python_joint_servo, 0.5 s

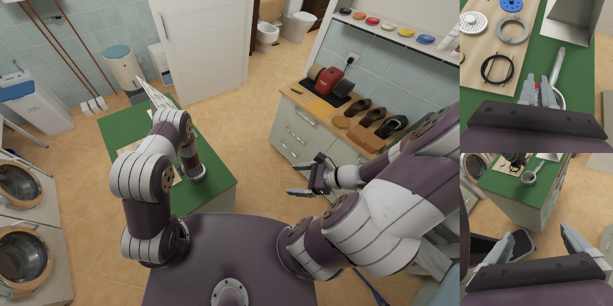R joints 44 4 27 132 55 51 16, 291 -214 291, 27 63 -73, 94 -34 5, 94. L joints -4 34 54 95 -136 44 3, 441 272 91, 50 45 -74, 67 -74 0, 13. Torso joints 865. Base. Camera 12 4 868, 55 3 -83, 6 -100 0
right.servo_j([0.767, 0.077, 0.469, 2.298, 0.958, 0.890, 0.287])
right.gripper.move(0.094)
left.servo_j([-0.063, 0.597, 0.946, 1.651, -2.381, 0.775, 0.048])
left.gripper.move(0.013)
torso.move(0.865)
base.move(0.000, 0.000, 0.000)

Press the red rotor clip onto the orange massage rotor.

right.servo_j([0.768, 0.077, 0.469, 2.298, 0.958, 0.891, 0.286])
left.servo_j([-0.261, 0.688, 0.985, 1.585, -2.309, 0.801, 0.127])
left.gripper.move(0.000)
